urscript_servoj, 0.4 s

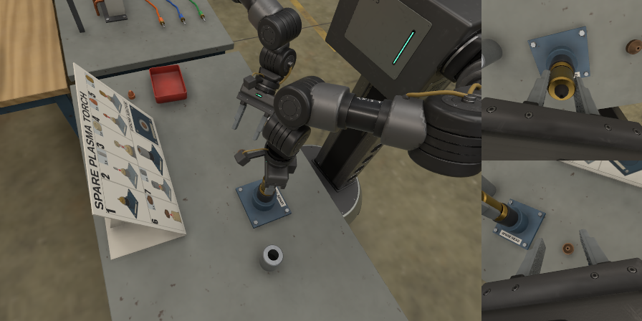R joints 96 13 -101 118 -68 -37 -17, 529 -8 976, 55 30 -77, 48 -88 0, 56. L joints 107 18 -115 93 -70 15 131, 557 159 966, 0 0 -100, -54 -84 0, 38. Torso joints 737. Camera 849 409 1629, -33 -43 -84, -86 50 8
servoj([1.6829, 0.2187, -1.7605, 2.0633, -1.1890, -0.6434, -0.2973]) # right
rq_move(124) # right
servoj([1.8644, 0.3118, -1.9987, 1.6147, -1.2235, 0.2599, 2.2892]) # left
rq_move(167) # left
set_torso([0.737])

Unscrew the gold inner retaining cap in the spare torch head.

servoj([1.6830, 0.2186, -1.7599, 2.0613, -1.1883, -0.6420, -0.2993]) # right
servoj([1.8516, 0.3144, -1.9770, 1.6050, -1.2462, 0.2529, 2.8632]) # left
rq_move(133) # left
